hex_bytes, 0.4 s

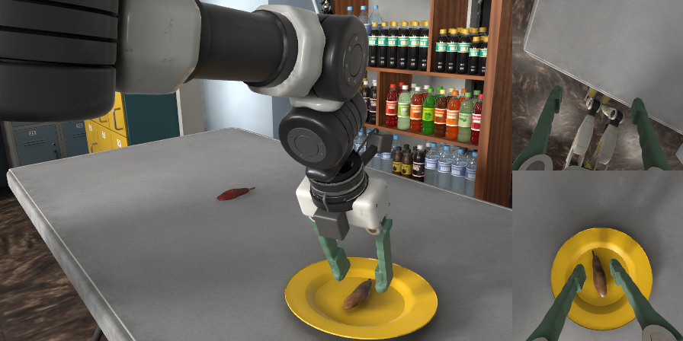R 127 339 596, 25 91 34, 82 0 -57, 45. L -475 104 1106, 0 100 0, 81 0 -59, 124. Camera 1123, -1 30 95, 100 5 0

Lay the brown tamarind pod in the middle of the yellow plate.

89A7114578007F7804535800800800800800800000
